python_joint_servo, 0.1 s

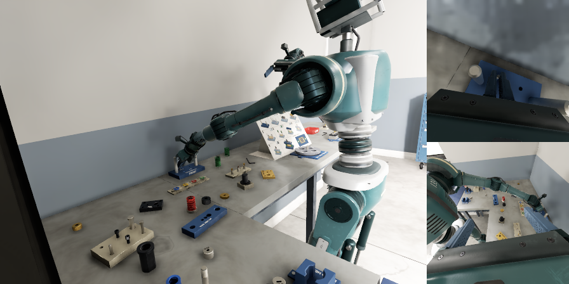R joints 57 36 -12 117 -65 91 -24, 354 -107 467, -5 90 -44, 99 11 12, 110. L joints 65 21 -83 42 -140 39 54, 727 256 49, 67 12 -73, 18 -98 0, 7. Torso joints 496. Base. Camera -282 925 461, 71 -66 -24, -69 -72 -8
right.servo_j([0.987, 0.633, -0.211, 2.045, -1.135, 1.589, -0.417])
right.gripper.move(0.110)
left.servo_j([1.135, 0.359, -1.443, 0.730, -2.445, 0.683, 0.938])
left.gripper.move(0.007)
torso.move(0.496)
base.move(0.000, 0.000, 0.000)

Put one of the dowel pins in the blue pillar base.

right.servo_j([0.996, 0.628, -0.219, 2.031, -1.140, 1.591, -0.420])
left.servo_j([1.118, 0.321, -1.444, 0.650, -2.383, 0.669, 0.871])
left.gripper.move(0.000)
torso.move(0.495)
